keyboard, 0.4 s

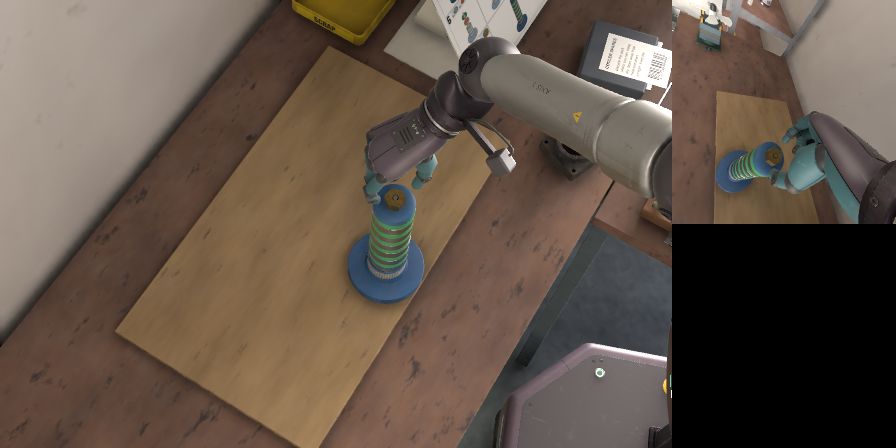R 92 1216 609, 0 100 0, -93 0 -37, 29, tips 15 16 124, 15 77 125, 6 44 74, -10 40 66, -21 39 60. Camera 1500, 1 91 42, 100 -1 0

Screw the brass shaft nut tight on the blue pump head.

> a1 f18 e5 x9 thumb 0 8 0 index 0 -7 0
